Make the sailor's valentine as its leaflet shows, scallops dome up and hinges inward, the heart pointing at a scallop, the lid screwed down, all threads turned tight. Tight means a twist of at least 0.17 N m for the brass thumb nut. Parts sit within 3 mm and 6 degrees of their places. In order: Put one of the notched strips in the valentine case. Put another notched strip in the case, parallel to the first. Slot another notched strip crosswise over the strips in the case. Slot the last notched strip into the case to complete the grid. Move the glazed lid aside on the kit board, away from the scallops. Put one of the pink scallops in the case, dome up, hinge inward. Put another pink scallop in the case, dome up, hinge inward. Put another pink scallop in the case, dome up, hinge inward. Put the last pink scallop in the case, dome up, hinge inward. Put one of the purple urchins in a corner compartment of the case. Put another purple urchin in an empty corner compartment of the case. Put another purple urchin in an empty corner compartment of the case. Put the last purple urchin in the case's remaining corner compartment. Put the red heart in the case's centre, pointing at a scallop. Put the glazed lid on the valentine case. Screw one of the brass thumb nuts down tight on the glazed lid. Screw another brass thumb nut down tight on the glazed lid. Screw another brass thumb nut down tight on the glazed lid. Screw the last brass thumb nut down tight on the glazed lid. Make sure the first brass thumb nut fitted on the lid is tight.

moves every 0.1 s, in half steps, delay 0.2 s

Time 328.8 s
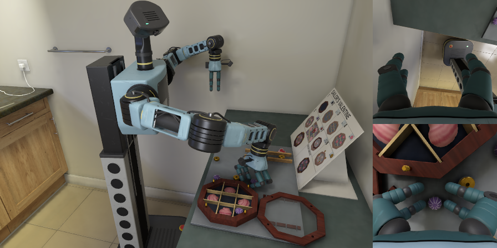C525 R553659446481597486442500582032t519476609i519524609m481524609r481476609e510579405 L532605589500600500490500400112t519566631i519434631m481434631r481566631e475576632

Rt500502498i500495497m500494498r500506498
hold
Ri500497499
Rt500502500i500498500
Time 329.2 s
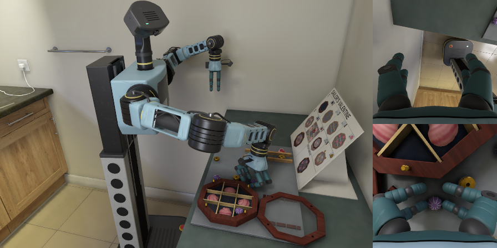C525 R553659446481597486442500582023t519480608i519519608m481520607r481480607e510579405 L532605589500600500490500400112t519566631i519434631m481434631r481566631e475576632

Rm500497500r500503500
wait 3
R498502498
R498496498
R498488498
R498480498
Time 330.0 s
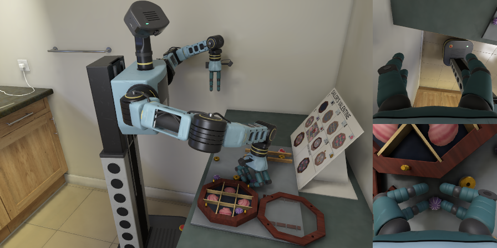C525 R553659446481597486442500582016t519483607i519515607m481518608r481482608e510579405 L532605589500600500491500400112t519566631i519434631m481434631r481566631e475576632

R498472498
R493458495
R486446485500502500500
R466438463500506500500e466466463
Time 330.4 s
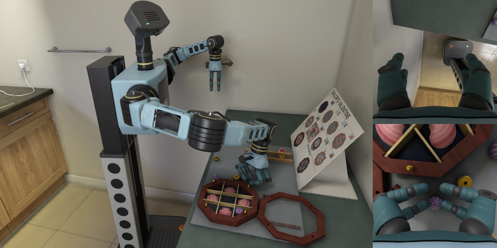C525 R553656446481597486443500582016t519483607i519515607m481518608r481482608e510578405 L532605589500600500490500400112t519566631i519434631m481434631r481566631e475576632

R448442439500510502500
R432464420500512502500
R430490419500512502500
R443516433500510502500
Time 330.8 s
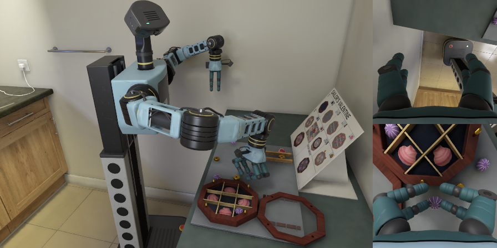C525 R547646440481597487446500584016t519483607i519515607m481518608r481482608e505573398 L532605589500600500490500400112t519566631i519434631m481434631r481566631e475576632

R461530456
R480526476498504502500
R489514491
hold
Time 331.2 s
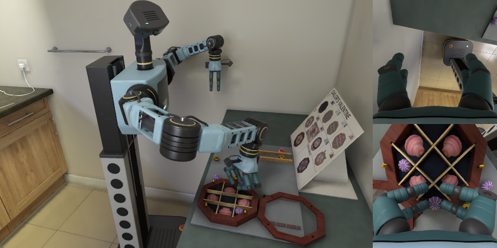C525 R539648429480597488450500587016t519483607i519515607m481518608r481482608e493573389 L532605589500600500491500400112t519566631i519434631m481434631r481566631e475576632

R496500500500500500500
hold
hold
hold
hold
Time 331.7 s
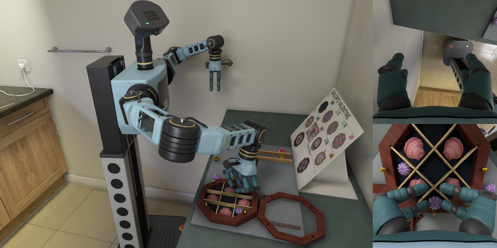C525 R538649428479597488451500587016t519483607i519515607m481518608r481482608e492574388 L532605589500600500490500400112t519566631i519434631m481434631r481566631e475576632

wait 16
R500508498
R502516498
R502518498
R500516500
R498510500
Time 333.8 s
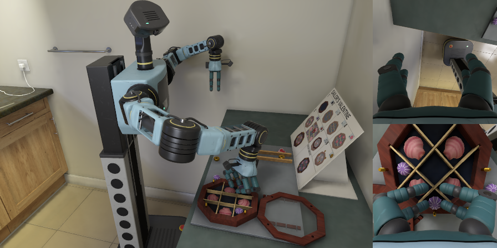C525 R538650428479597488451500587016t519483607i519515607m481518608r481482608e493574389 L532605589500600500490500400112t519566631i519434631m481434631r481566631e475576632

R498508500
hold
hold
R498500498
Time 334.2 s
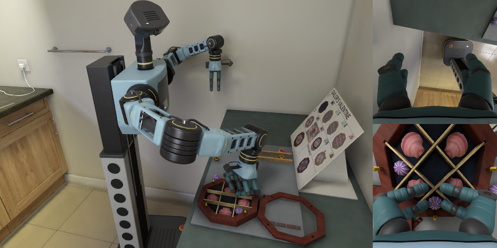C525 R539653428479597488451500587016t519483607i519515607m481518608r481482608e493575389 L532605589500600500490500400112t519566631i519434631m481434631r481566631e475576632

hold
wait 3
Rt500499501i500502501m500499500r500500499
Rt500497501i500505501m500502500r500498500
Rt500496502i500506502m500503501r500497501
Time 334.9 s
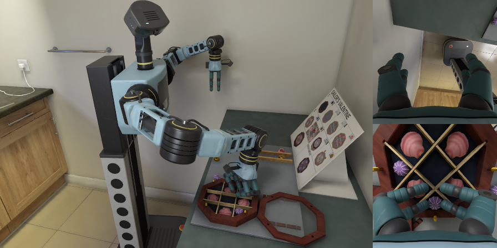C525 R539653428479597488451500587016t519483607i519515607m481518608r481482608e493575389 L532605589500600500490500400112t519566631i519434631m481434631r481566631e475576632

Rt500497501m500503501
Ri500502501
Rr500498501
hold
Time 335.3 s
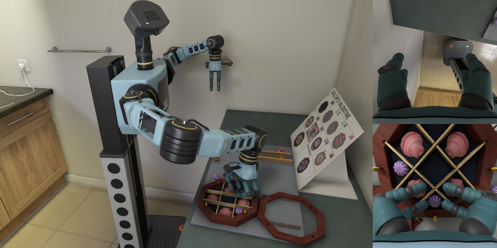C525 R539653428479597488451500587025t519479609i519520609m481520609r481480609e493575389 L532605589500600500490500400112t519566631i519434631m481434631r481566631e475576632

hold
R498494500t500497500i500503500m500505500r500495501
R498486500m500506500r500494501
R498474500
R498464502m500501500r500499500
R500464522500494500500
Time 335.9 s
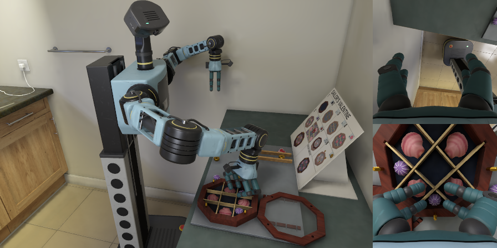C525 R539652428479597488451500587030t519477609i519523609m481524609r481476609e493575389 L532605589500600500490500400112t519566631i519434631m481434631r481566631e475576632

R503472550500486500500m500499500
R509482586500476500500r500501500e556486541
R511488611500468500500
R513490629500464500500
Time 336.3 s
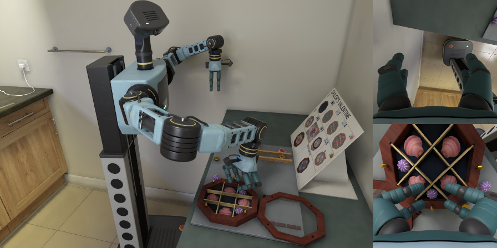C525 R539647431480597487448500585032t519476609i519524609m481525609r481475609e494573390 L532605589500600500491500400112t519566631i519434631m481434631r481566631e475576632

R513494635500462500500
R514496637502462500500
R514500639502460500500
R514500639502460500500
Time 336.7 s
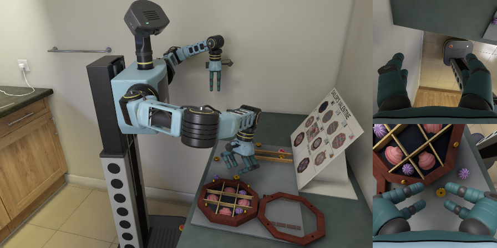C525 R541645452482597483432501573032t519476609i519524609m481524609r481476609e507572401 L532605589500600500490500400112t519566631i519434631m481434631r481566631e475576632

R514502639502460500500
R514504639502462500500
R516506637502462498500
R516510637504462498500
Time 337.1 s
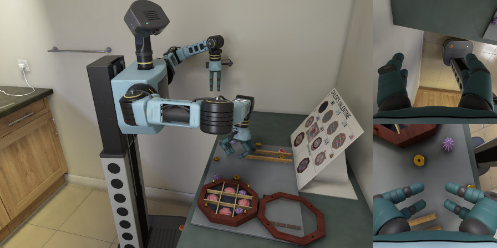C525 R543645476486597479417500555032t519476609i519524609m481524609r481476609e519573420 L532605589500600500490500400112t519566631i519434631m481434631r481566631e475576632

R515514635504462498500
R515518627504464498500
R511522615502468498500
R509528590502474498500
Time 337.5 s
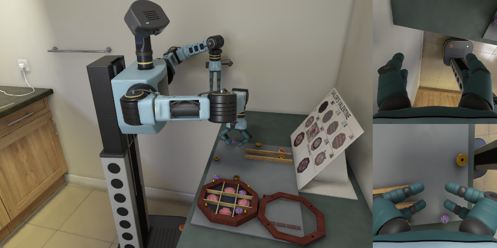C525 R546647500491597477406500535032t519476609i519524609m481524609r481476609e524576443 L532605589500600500491500400112t519566631i519434631m481434631r481566631e475576632

R506532562502482498500
R503524532
hold
hold
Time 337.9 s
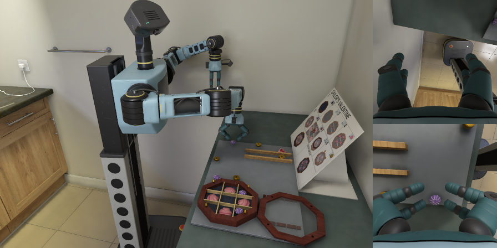C525 R548651517494597475402499519032t519476609i519524609m481524609r481476609e523580461 L532606589500600500491500400112t519566631i519434631m481434631r481566631e475576632

R500500496
hold
hold
hold
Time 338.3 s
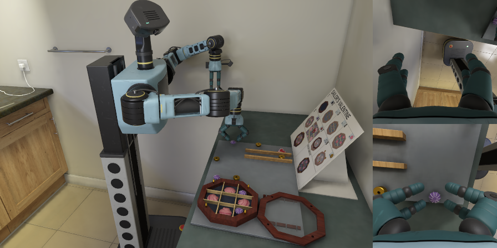C525 R548653519495597476402500517032t519476609i519524609m481524609r481476609e522581463 L532605589500600500490500400112t519566631i519434631m481434631r481566631e475576632

R498514498
R498526498
R498532498
R498526498
R498518498
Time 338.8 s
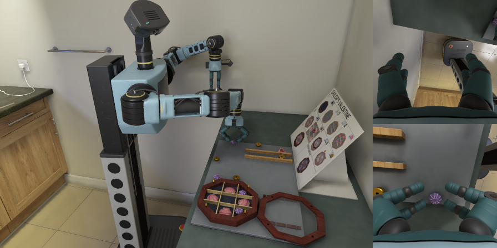C525 R548655519496597476402500518032t519476609i519524609m481524609r481476609e522582463 L532605589500600500491500400112t519566631i519434631m481434631r481566631e475576632

R498512498
hold
hold
hold
